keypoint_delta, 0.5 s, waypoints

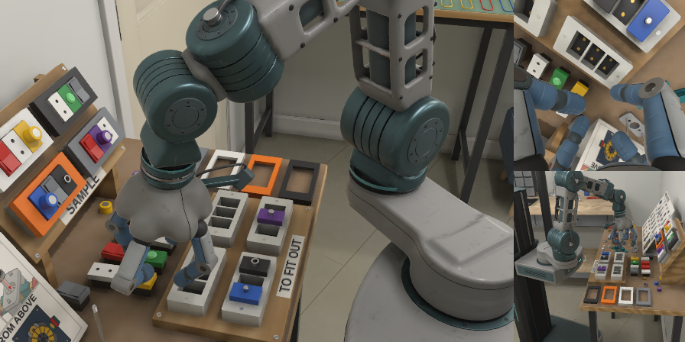R -125 510 504, -17 98 8, -38 1 -93, 48, tips 0 -33 129, 33 0 158, 0 34 127, -32 0 157. Base. Camera 1453, 0 58 81, 100 0 0

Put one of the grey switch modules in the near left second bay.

R424545491478492518461490515t500500500i500500500m500499500r500500500 B500500500
